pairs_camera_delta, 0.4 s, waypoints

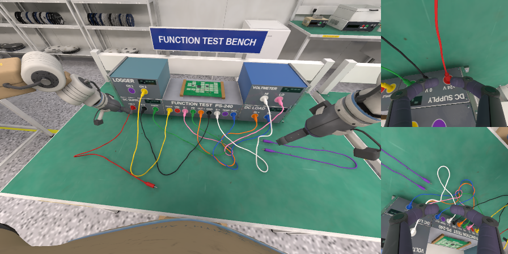R 277 35 371, -11 41 91, -92 30 -25, 19, tips 0 -18 130, 0 17 130. L -304 -71 600, 10 15 98, -97 -22 13, 19, tips 0 18 130, 0 -18 131. Base. Camera 1348, 0 -64 -77

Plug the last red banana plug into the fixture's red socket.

R: position x=-1 y=+0 z=+0 thumb thumb_x=+0 thumb_y=-1 thumb_z=+0 index index_x=+0 index_y=+0 index_z=+0 | L: position x=+0 y=+71 z=-88 rotation rx=-7.3 ry=+14.5 rz=+26.7 grip=-1 thumb thumb_x=+0 thumb_y=+1 thumb_z=+0 index index_x=+0 index_y=+0 index_z=+0 | base forward=+0 left=+0 turn_left=+0.0
